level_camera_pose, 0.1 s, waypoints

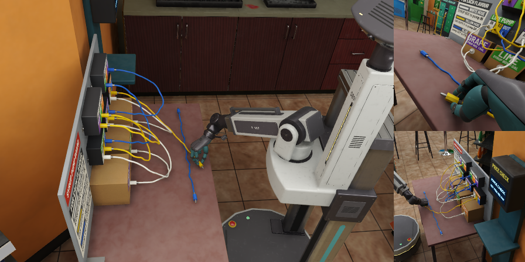R 93 1327 1254, 3 95 -30, -89 -11 -44, 13, tips 16 32 123, 24 61 123, 7 60 123, -9 32 78, -18 32 70. Base. Camera 2095, 4 66 75, 100 -6 0
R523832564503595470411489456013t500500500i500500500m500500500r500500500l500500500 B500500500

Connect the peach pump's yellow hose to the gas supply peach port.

R523832563503595470411488456000t500504498i499499500m500498499r500499499l500500501 B500501500
